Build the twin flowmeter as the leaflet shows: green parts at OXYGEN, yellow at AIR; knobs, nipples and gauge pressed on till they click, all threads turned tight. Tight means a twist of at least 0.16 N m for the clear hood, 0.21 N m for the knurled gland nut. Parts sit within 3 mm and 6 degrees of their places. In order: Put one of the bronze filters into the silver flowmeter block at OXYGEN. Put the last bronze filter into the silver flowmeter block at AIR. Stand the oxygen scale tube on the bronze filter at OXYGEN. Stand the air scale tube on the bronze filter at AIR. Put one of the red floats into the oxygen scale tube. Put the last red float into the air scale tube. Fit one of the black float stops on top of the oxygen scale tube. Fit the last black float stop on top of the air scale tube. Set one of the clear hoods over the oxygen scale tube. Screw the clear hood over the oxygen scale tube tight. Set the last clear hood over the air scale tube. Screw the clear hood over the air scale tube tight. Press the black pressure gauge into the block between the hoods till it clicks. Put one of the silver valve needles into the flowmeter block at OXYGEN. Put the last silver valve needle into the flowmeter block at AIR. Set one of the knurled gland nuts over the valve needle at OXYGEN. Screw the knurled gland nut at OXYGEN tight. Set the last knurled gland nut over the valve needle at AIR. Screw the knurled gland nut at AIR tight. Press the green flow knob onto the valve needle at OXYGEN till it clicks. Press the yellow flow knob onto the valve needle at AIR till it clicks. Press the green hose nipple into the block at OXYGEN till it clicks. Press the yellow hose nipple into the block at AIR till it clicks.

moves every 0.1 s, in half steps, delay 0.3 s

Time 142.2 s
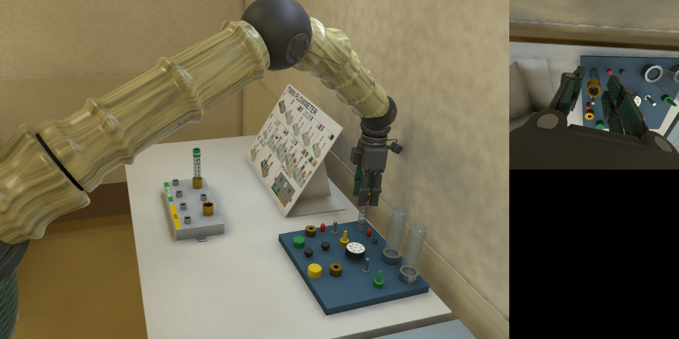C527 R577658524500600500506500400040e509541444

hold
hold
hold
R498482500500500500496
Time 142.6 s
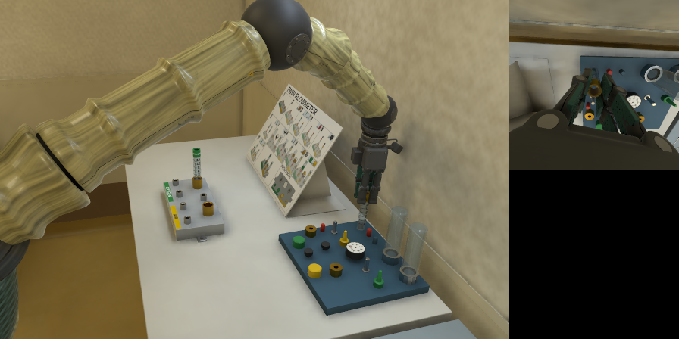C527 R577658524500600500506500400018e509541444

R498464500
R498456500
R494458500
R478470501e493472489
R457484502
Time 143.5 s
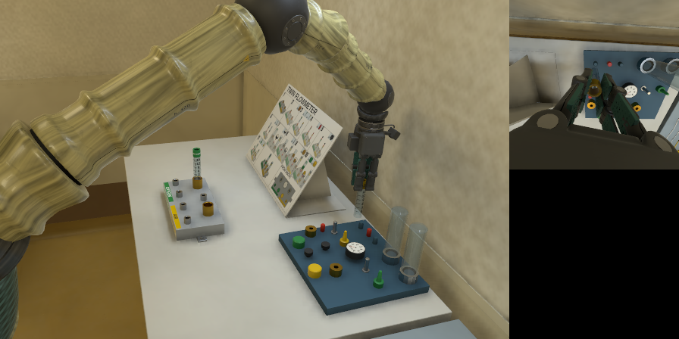C527 R572648525500600500506500400018e506533442

R390488507e453450501
R392490504500502502500
R392488504
R392486506
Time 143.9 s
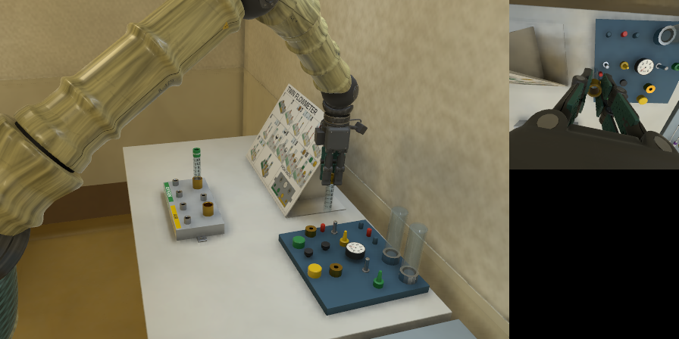C527 R550645526501600500506500400018e496519443

R392488506
R392490506e447464509
R394488506e447466509
R394488504e443466510
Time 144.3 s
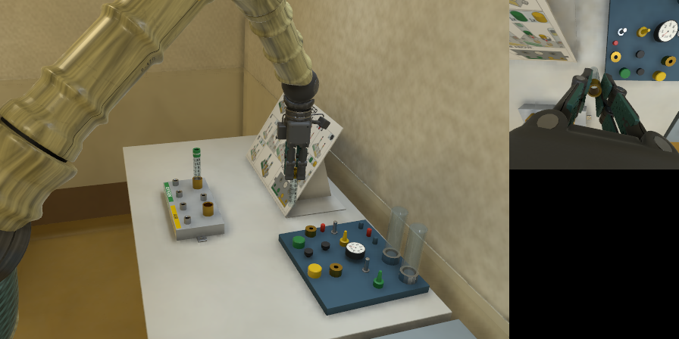C527 R526643528501600501505501400018e484509444

R392488504e441470511
R396488505498502500500e441472511
R406490505
R420492503
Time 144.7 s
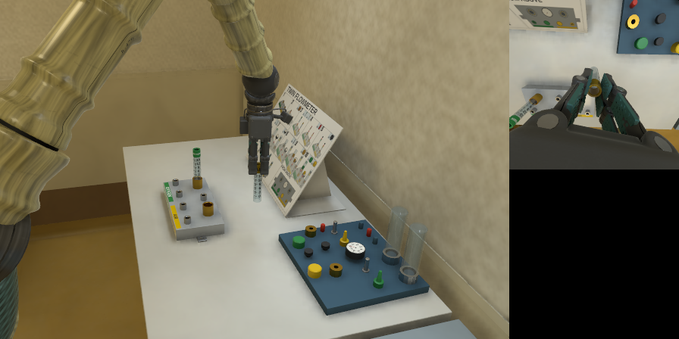C527 R503641530500600501505501400018e471501447

R435494504500500502500
R447496503
R461504501
R473510501
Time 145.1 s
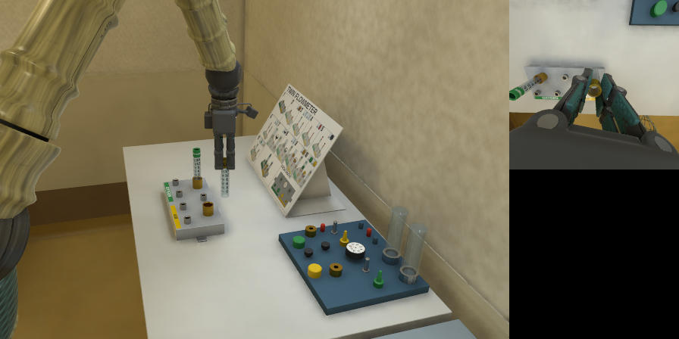C527 R482639531501600500504500400018e458495450

R486514501
R494514501
R498510500
hold
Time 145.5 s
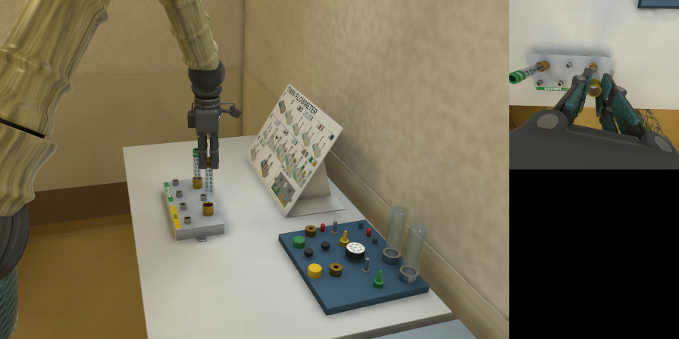C527 R473639531500600500504500400018e453494451

hold
hold
hold
hold
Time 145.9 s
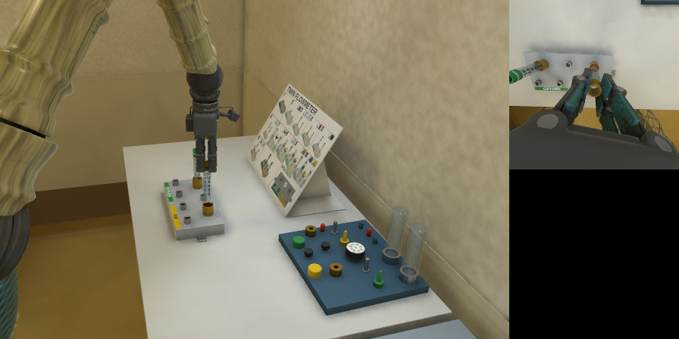C527 R472641532500600500504500400018e453495453

hold
R502510500
R502522500
R502526501
R502522501
R500518500
R498518499
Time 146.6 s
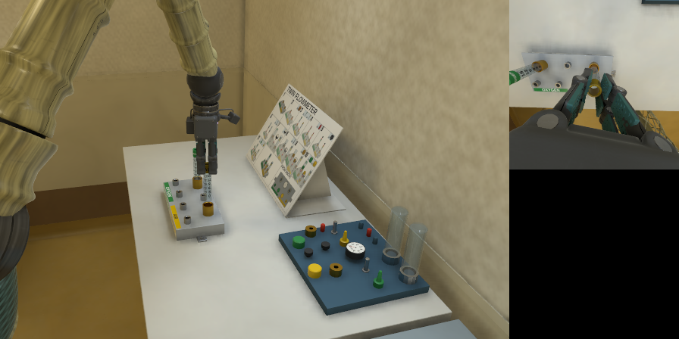C527 R472644532500600500504500400018e453496454

R498518500
R500514500
R500506500
hold
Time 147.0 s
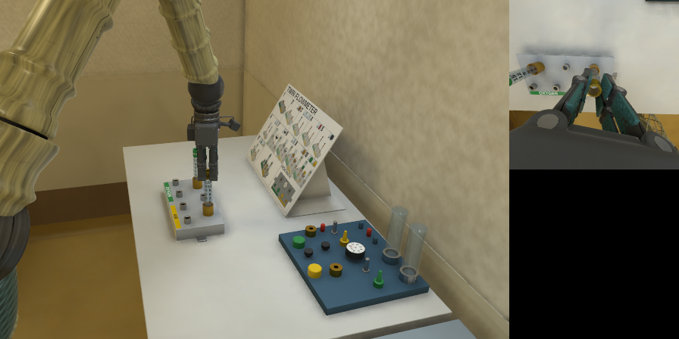C527 R473648532500600500504500400018e454499457

hold
R500504500500500500515
hold
hold
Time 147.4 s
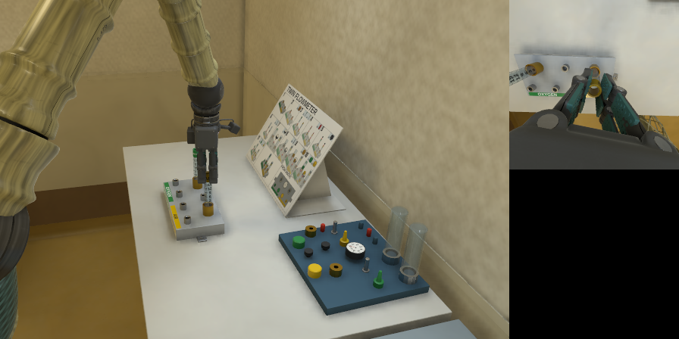C527 R473650532500600500504500400018e454500457

hold
hold
hold
R500480500e503490487
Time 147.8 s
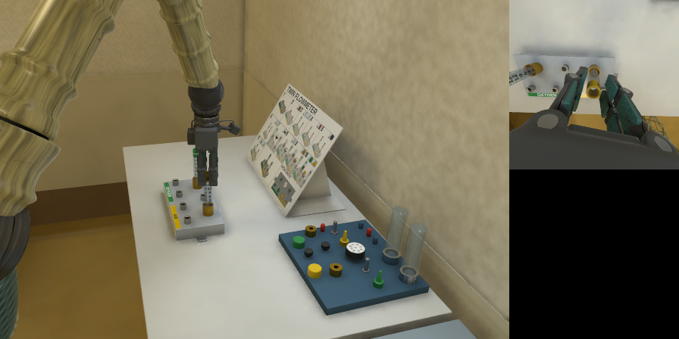C527 R473651532500600500504500400033e454500458

R500462500e500480477
R500450498e495476472
R501450498500500500487e495478472
R512462499500498500500e504484476
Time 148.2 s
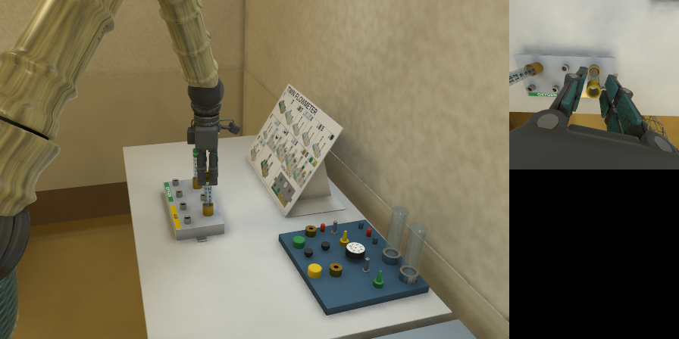C527 R473649532500600500504500400033e454499457

R527480499500496500500e519496485
R554502495498490500500
R581516492498486500500
R597524490500482500500
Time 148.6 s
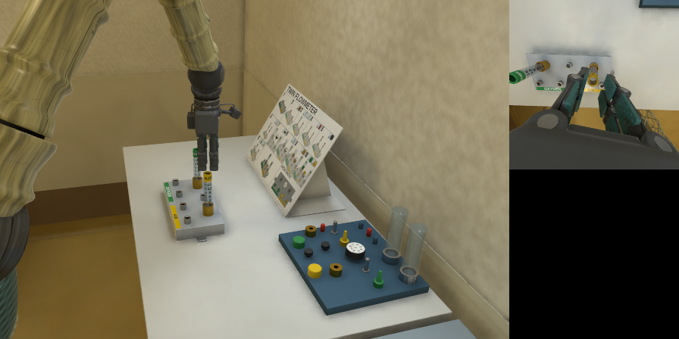C527 R474639531500600501504501400020e454494451

R605524490502480500500
R604524488500480500500e582538481
R602524489500480500500e578542481
R605524490500482498500e571542480
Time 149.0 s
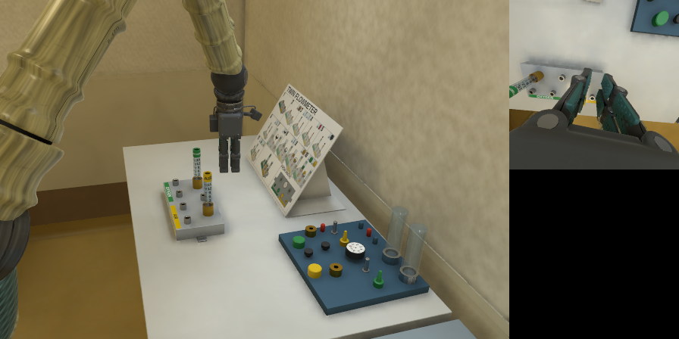C527 R490641530500600500514500401020e466498448

R607524490500482498500e569546481
R605524490502480500500
R605524490502480500500
R605524490500480498500
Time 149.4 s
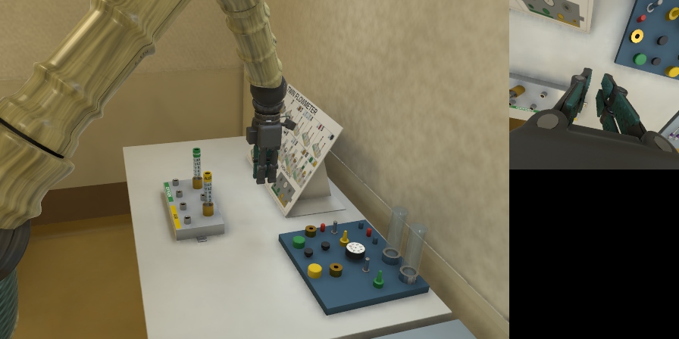C527 R513647527500600500529500404020e483508444

R605524490500480498500
R603524491501482498500
R603524491501482498500e555560482
R603524491500480500500
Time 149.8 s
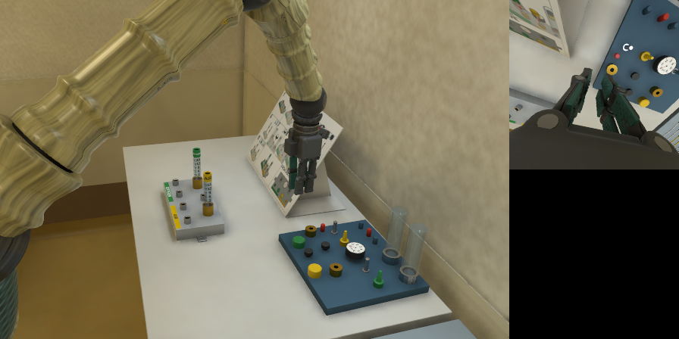C527 R537652524499600500543500410020e498519439

R600524489500480500500
R591520492501484498500
R577516493501486498500
R561514495500488498500
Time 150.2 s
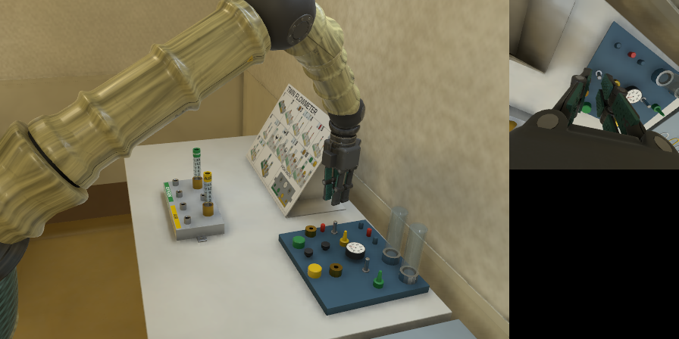C527 R560658521499600500556500417020e510533435

R549514496500490498500
R535514499
R520516499502496500500
R510516500
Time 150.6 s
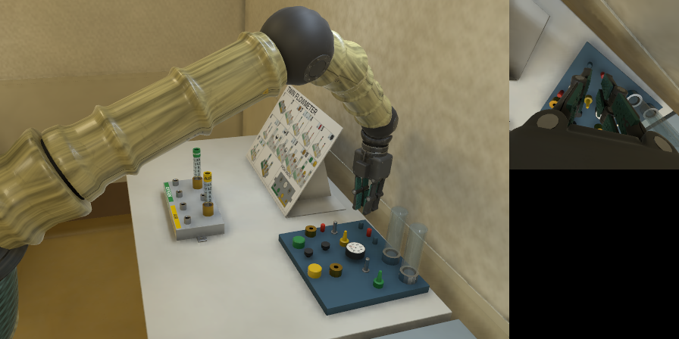C527 R578662519499600500565500424020e517545434

R504516499
R500510500
hold
hold
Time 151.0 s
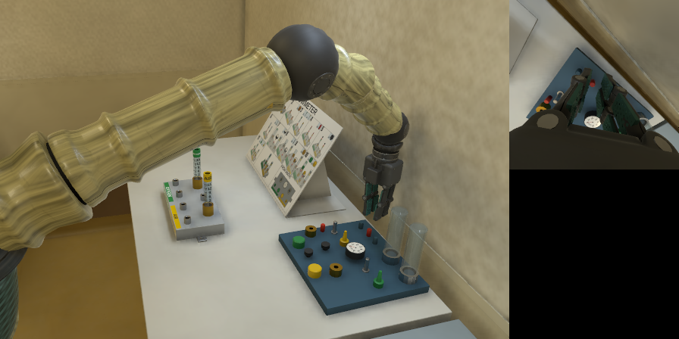C527 R583666519499600500568501427020e519550435

hold
hold
hold
R498512500
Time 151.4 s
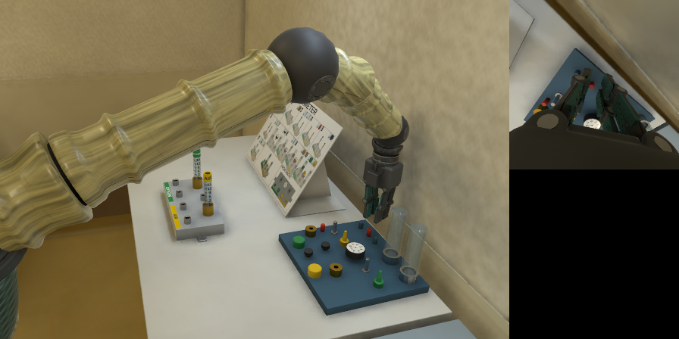C527 R584667519500600501568501427020e519551435

R498528499
R498536499e508524506
R500534500e507524504
R500526500e505518503
R498516500
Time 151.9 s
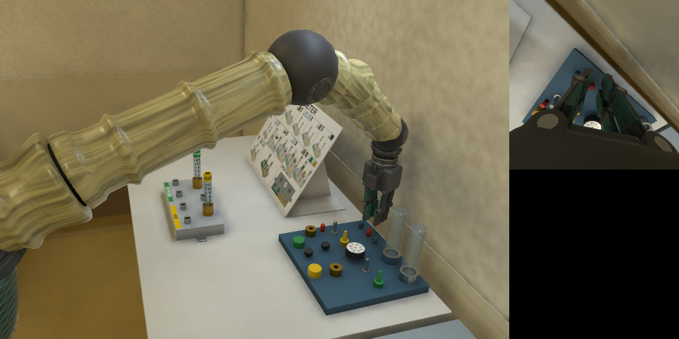C527 R583670518500600500568500427020e519553436

hold
R498500500
R500498500500500500489
hold
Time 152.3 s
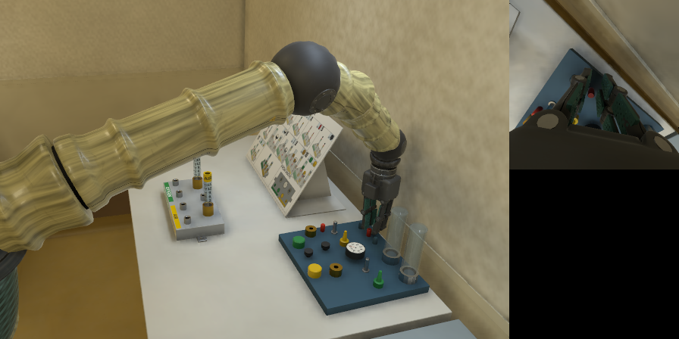C527 R583676518500600500568501427020e520557436

hold
hold
hold
R498500500500500498497
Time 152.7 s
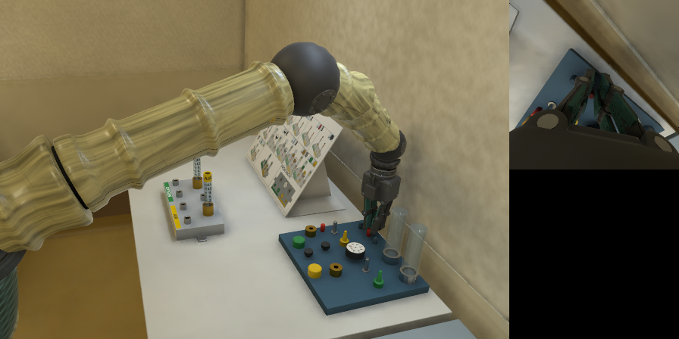C527 R584676518500600500568501427011e520557436

hold
hold
R500480500
R500458500
R496432499
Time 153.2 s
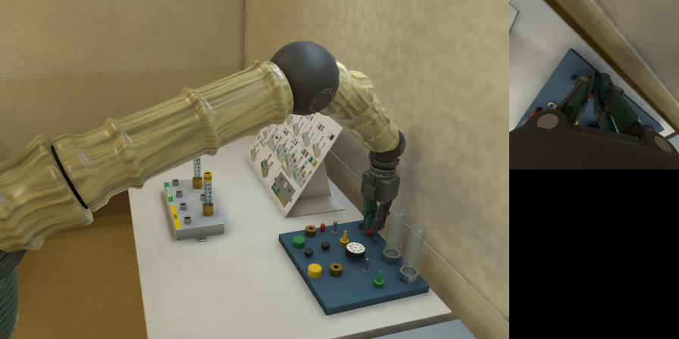C527 R583676518500600500568500427011e520557437

R492416502
R482420509
R467436515e486458493
R444456524
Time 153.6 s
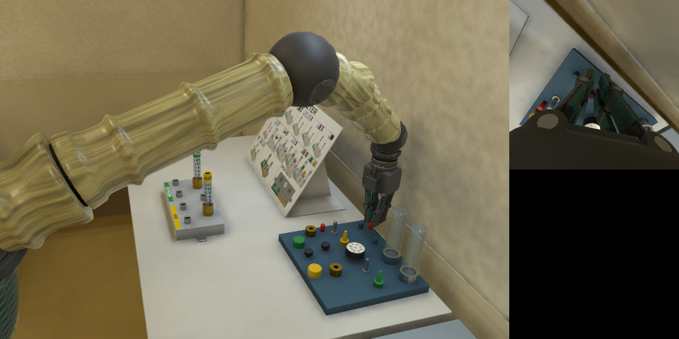C527 R583668518500600500568500427011e519551435

R424468534
R409476539
R402476543
R402478543e465464523
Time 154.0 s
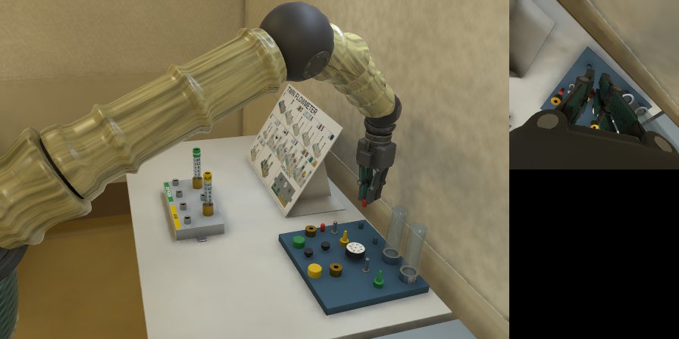C527 R576654522501600501568500427011e515541434

R403480543
R404480543
R402480543
R402480543
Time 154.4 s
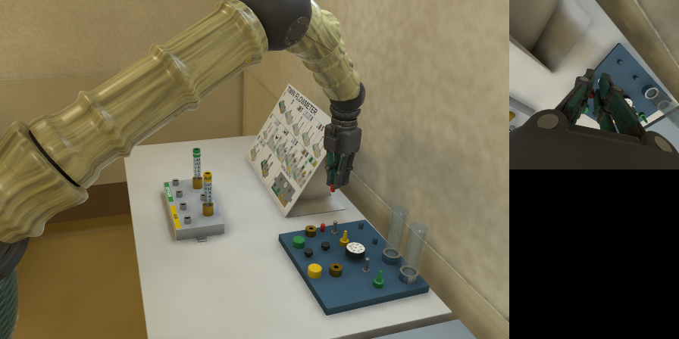C527 R556649531501600500568500427011e507531439

R402478543e459476527
R403480541
R403480541
R402480543
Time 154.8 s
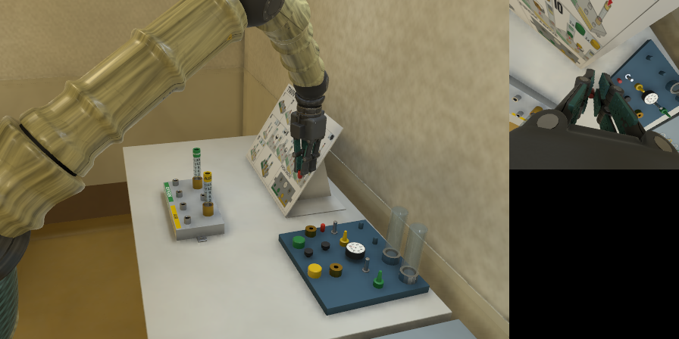C527 R534645541501600500568500427011e497523446

R402480543
R403480541
R403478541e455488528
R404480543
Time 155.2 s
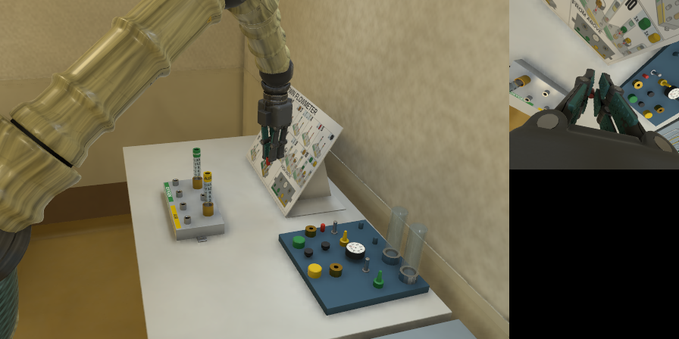C527 R513640551501600500568500427011e486518453

R405482542
R411482539
R416482535
R431484530
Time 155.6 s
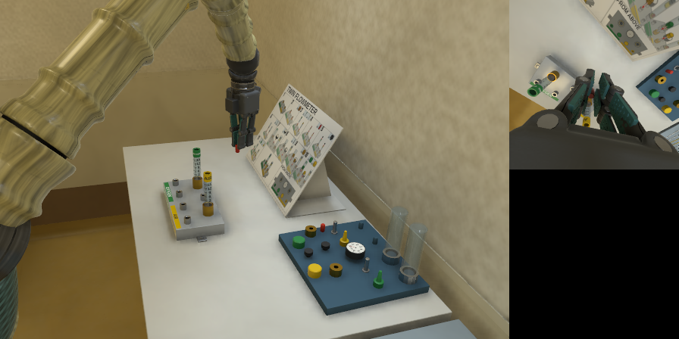C527 R492636560501600500568500427011e474515460

R442490525
R455500519
R468508514e493510512
R478518510e500512510
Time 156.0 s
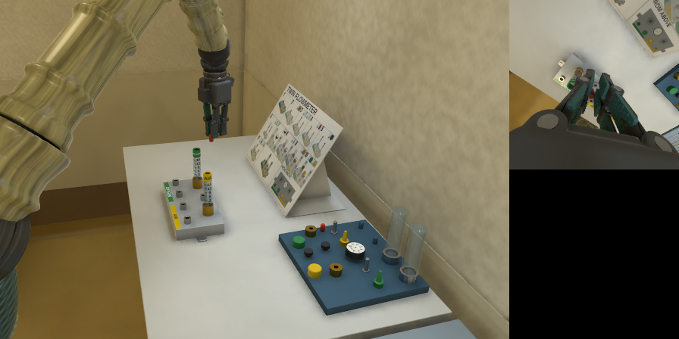C527 R474632569501600500568499427011e463513466

R485526506e497514513
R491524504e497512511
R494518501e500508508
Re503504503
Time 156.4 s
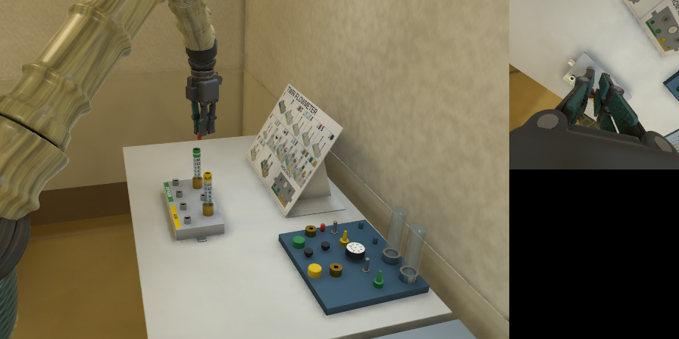C527 R466634572501600500568500427011e460515469

R501502498
R502500500
hold
hold
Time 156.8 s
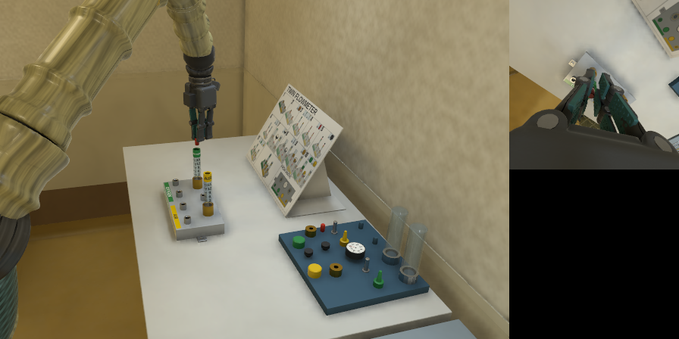C527 R465638573500600500568500427011e460516471

hold
hold
R498508499
R495518497
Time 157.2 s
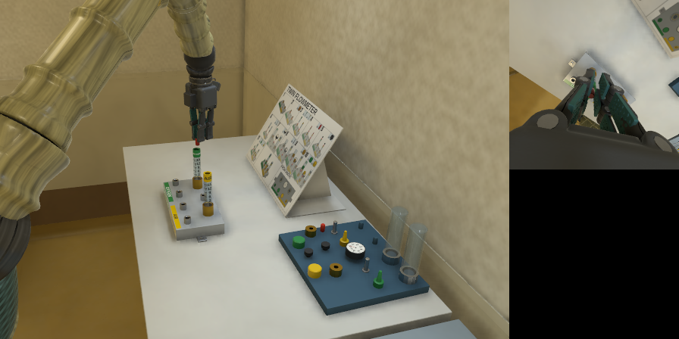C527 R465638573500600500568500427011e460517471

R495520497
R498518499
R500516500
R500514500
hold
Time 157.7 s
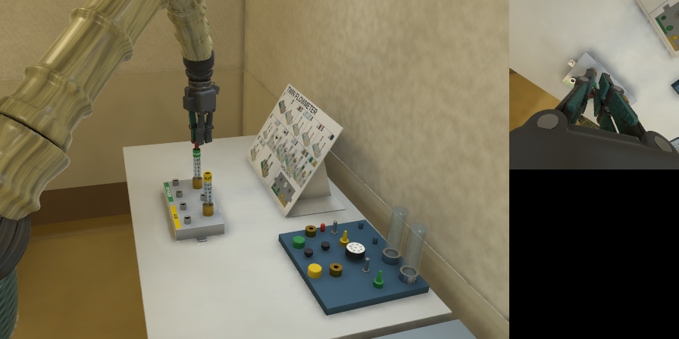C527 R464641572500600500568500427011e460518472

hold
hold
hold
R500500500500500500512
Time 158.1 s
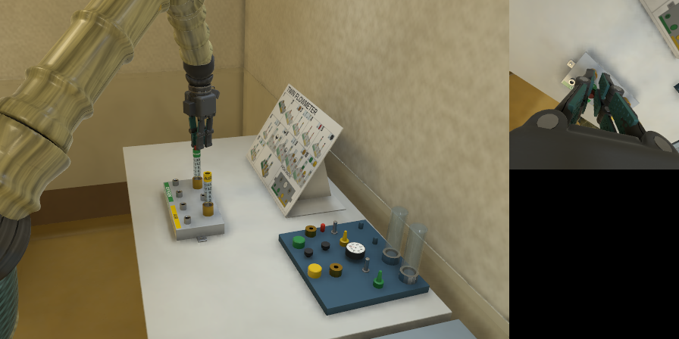C527 R464644572500600500568500427011e460519473

hold
hold
hold
hold
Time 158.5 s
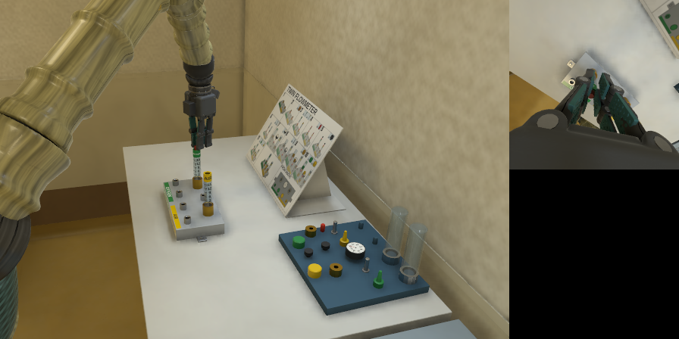C527 R464644572500600500568500427016e460519473

hold
R500486500
R500470500500500500497
R505466497500498500500
R514474490
